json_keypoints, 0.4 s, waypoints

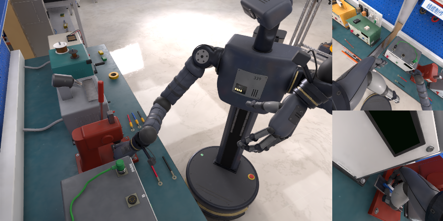R 559 -381 48, -15 -29 -94, 82 -58 5, 5, tips 17 32 106, 18 62 107, 6 43 74, -10 40 66, -21 39 60. L 503 58 478, -16 -74 -66, -89 -18 41, 96, tips 15 12 123, 21 -106 124, 4 -106 125, -13 -107 122, -28 -104 102. Camera 952 72 893, -63 -37 -68, -50 87 0
{"right": {"points": [577.2, -345.5, 161.0, 549.1, -373.4, 47.0, 569.8, -388.0, 48.3], "thumb": [17.2, 32.3, 105.9], "index": [18.2, 61.8, 107.5], "middle": [6.3, 43.5, 74.0], "ring": [-10.0, 40.2, 66.3], "little": [-21.5, 38.9, 59.9]}, "left": {"points": [522.1, 145.9, 557.3, 451.7, 47.1, 502.1, 555.2, 68.3, 454.1], "thumb": [15.0, 12.0, 123.1], "index": [21.1, -105.6, 124.2], "middle": [4.0, -106.2, 125.3], "ring": [-12.6, -106.9, 121.5], "little": [-28.2, -104.4, 102.2]}}

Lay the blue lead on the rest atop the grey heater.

{"right": {"points": [577.2, -345.6, 159.3, 551.2, -375.1, 45.5, 567.5, -386.6, 46.5], "thumb": [17.0, 36.7, 106.8], "index": [18.3, 54.7, 108.3], "middle": [5.4, 43.5, 74.4], "ring": [-10.0, 40.2, 66.7], "little": [-21.1, 39.6, 59.5]}, "left": {"points": [522.2, 145.8, 557.3, 451.8, 47.0, 502.1, 555.3, 68.2, 454.1]}}
